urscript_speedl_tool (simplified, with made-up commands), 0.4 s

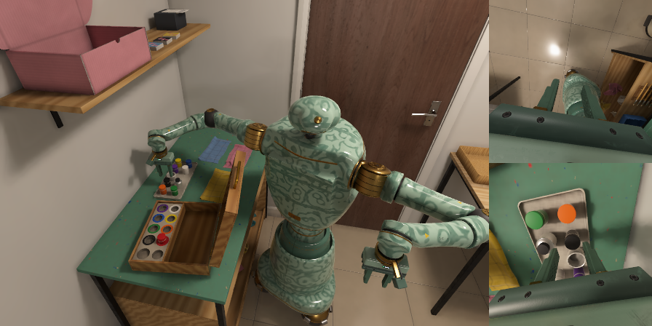R -414 886 1101, 2 100 1, -99 1 12, 44. L 376 803 468, 0 100 0, -96 0 28, 41. Base. Camera 1750, -1 60 80, 100 2 0

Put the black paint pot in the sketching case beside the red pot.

right: speedl(in_tool([0.000, 0.000, 0.064, 0.00, 0.00, 0.00]), a=5)
right: rq_move(153)
left: speedl(in_tool([0.000, 0.000, 0.000, 0.00, 0.00, 0.00]), a=5)
left: rq_move(159)
set_base([0.000, 0.000, 0.000])
